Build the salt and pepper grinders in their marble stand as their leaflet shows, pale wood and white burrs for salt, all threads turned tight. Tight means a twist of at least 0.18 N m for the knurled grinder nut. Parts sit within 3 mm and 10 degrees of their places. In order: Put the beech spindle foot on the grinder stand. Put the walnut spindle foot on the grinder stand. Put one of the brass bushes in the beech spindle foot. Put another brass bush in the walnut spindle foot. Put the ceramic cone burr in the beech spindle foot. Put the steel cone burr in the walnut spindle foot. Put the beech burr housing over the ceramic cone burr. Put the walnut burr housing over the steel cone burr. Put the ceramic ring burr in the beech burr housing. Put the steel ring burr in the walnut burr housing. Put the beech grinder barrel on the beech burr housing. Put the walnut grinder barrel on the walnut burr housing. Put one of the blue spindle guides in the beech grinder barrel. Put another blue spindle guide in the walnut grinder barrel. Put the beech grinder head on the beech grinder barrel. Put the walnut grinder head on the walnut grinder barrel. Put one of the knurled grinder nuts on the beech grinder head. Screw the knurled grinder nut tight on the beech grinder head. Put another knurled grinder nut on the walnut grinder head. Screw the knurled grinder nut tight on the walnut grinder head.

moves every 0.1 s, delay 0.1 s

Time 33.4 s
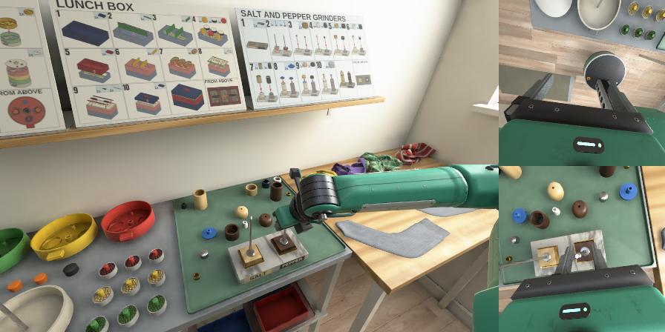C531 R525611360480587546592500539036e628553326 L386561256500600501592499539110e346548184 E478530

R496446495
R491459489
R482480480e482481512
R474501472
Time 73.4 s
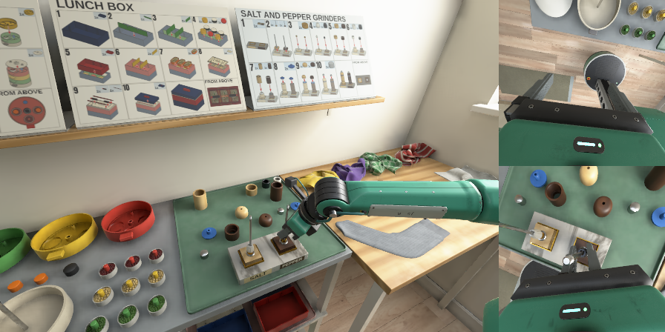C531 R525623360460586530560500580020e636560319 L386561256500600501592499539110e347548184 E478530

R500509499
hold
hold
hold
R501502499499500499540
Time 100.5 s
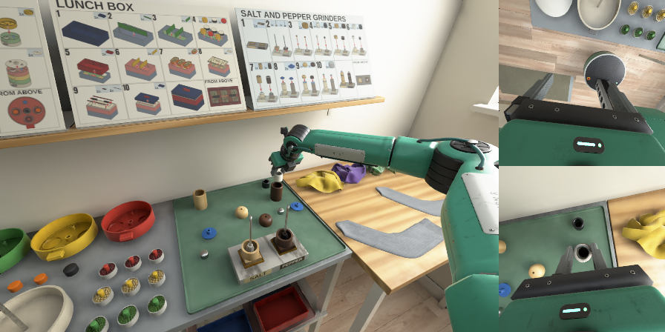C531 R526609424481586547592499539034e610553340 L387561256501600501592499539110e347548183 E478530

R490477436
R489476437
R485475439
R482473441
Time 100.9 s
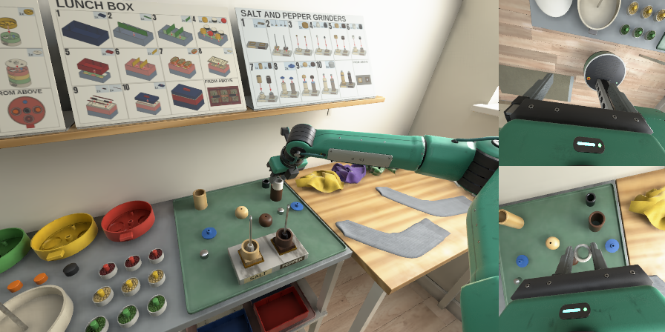C531 R522600397481586547592500539034e618549334 L386561256501600501592499539110e347548183 E478530

R478470442e494482501
R475469444e487478505
R471468447e480475509
R469469450e474474511
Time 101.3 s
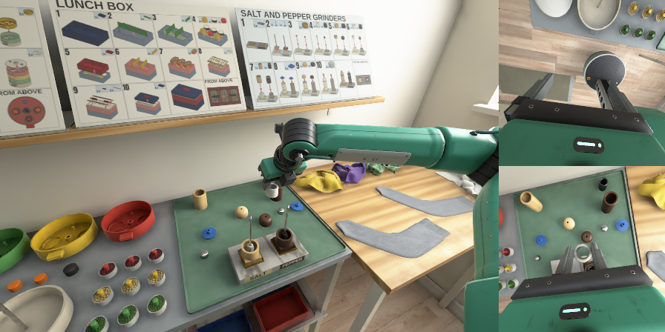C531 R513587371481587546592500539034e615540334 L386561256500600501592499539110e347548183 E478530

R470476453e470475512
R475486459e472481511
R482500470e478490510
R490513482e486499508
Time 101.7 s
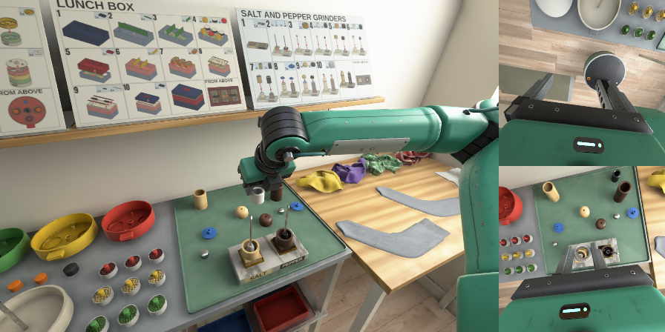C531 R503579354481587546592499539034e606533337 L386561256501600501592499539110e347548183 E478530

R496515491500500501500e493502505
R499510496
R501504499
R501501499
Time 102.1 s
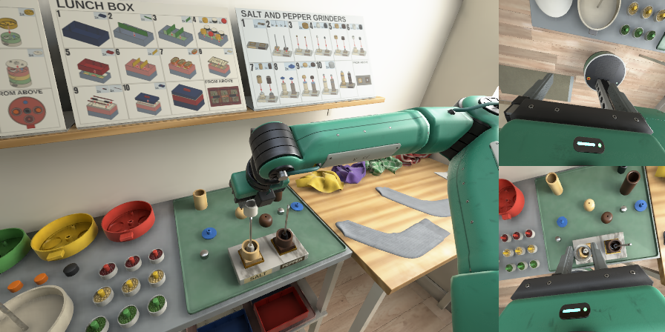C531 R500584349481587546592500539034e602533339 L386561256501600501592499539110e347548183 E478530

hold
hold
hold
R501506500
R501515500
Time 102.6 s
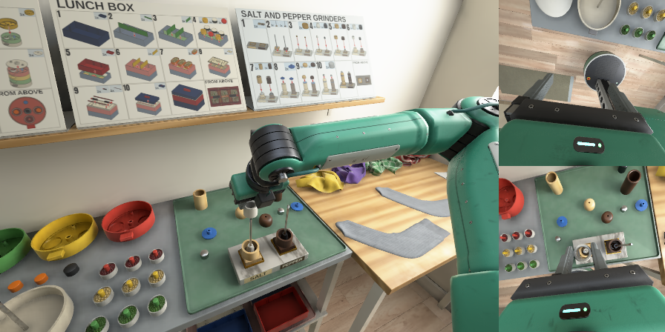C531 R500585349481587546592500539034e602533340 L386561256501600501592499539110e347548183 E478530

R501528500
R501538500
R501545499e494519508
R501545499e494517507
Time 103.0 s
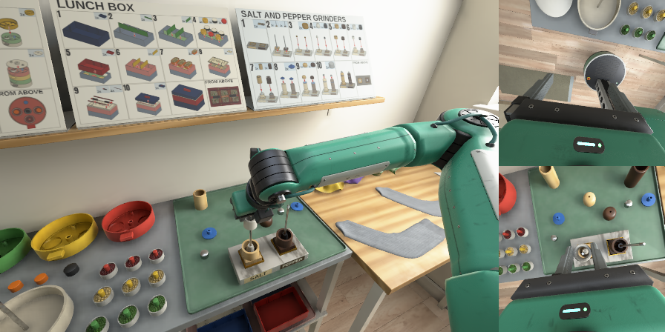C531 R500598350481587546592500539034e602539342 L386561256501600501592499539110e347548183 E478530

R501539498e495519507
R501530498e496518506
R501521499e496511504
R501514499
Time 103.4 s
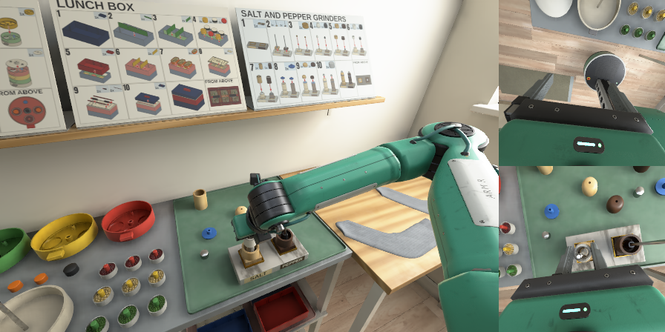C531 R500614350481587546592500539034e599547345 L386561256501600501592499539110e347548183 E478530

R501511499
R501510499
R501510500
R501509499
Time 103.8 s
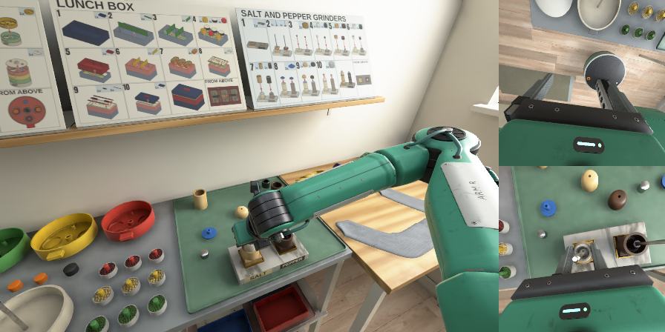C531 R500618350481587546592500539034e599548345 L386561256501600501592499539110e347548183 E478530

hold
R501501499
hold
hold
R501499500500500500518
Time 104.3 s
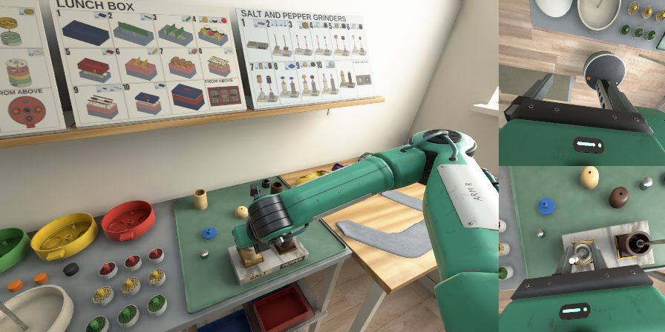C531 R500620350481587546592500539034e598550346 L386561256501600501592499539110e347548183 E478530

hold
hold
hold
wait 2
R500488499
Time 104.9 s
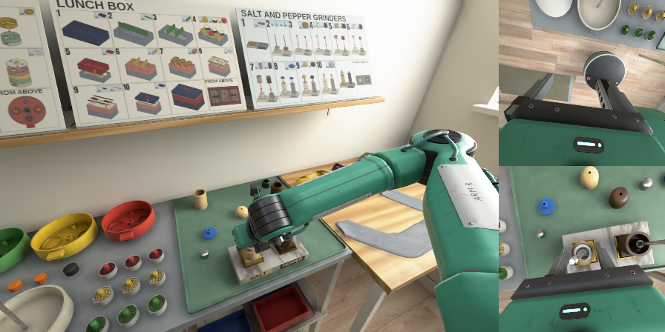C531 R500620350481587546592500539052e598550346 L386561256501600501592499539110e347548183 E478530

R500474499
R500457500e504476493
R501448503
R503450513
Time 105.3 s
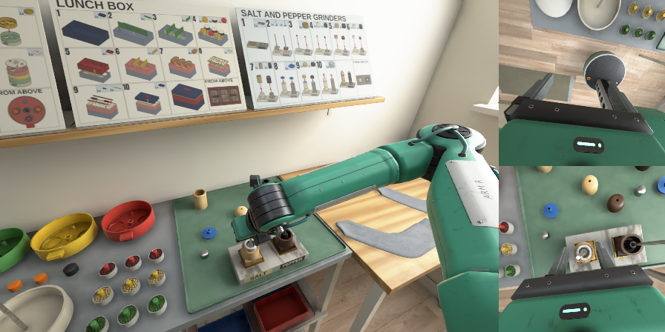C531 R499610350481587546592500539052e600545344 L386561256501600501592499539110e347548183 E478530

R506461524
R509482539
R511500551e511507496
R512514559e507512499
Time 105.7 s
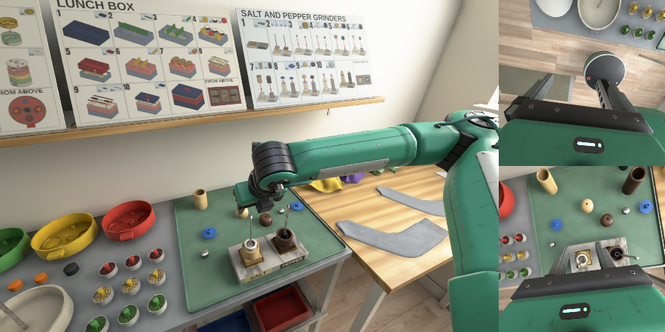C531 R502595362481587546592500539052e606541340 L386560256501600501592499539110e347548184 E478530

R513519560e506513500
R513522559e500515503
R513521560e496514505
R513521561e492513507
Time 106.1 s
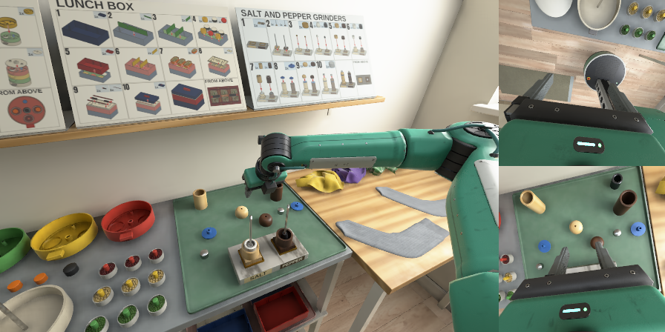C531 R505602384481587545592500539052e607545340 L386561256501600501592499539110e347548183 E478530

R513522561e490513508
R513522560e485511510
R513522559e483513511
R512521560e478515513
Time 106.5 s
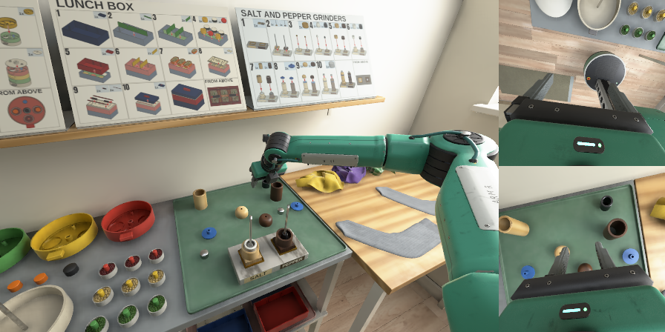C531 R510611410481587545592500539052e604550343 L386560256500600501592499539110e347548183 E478530

R512521560e474515514
R511522556
R510522551
R508521537
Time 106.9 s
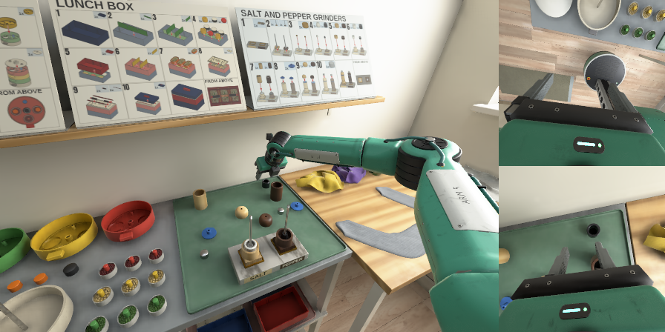C531 R515620435481587545592501539052e594556348 L387561256500600501592499539110e347548183 E478530

R505518524
R503514512
R501509504
hold
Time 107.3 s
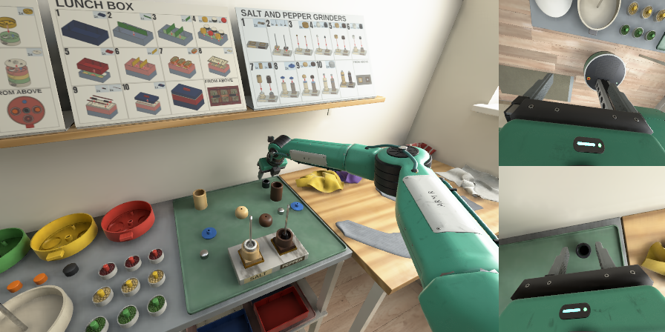C531 R517628447480587545592501539052e587562351 L387561256500600501592499539110e347548183 E478530

R500501499
hold
hold
hold
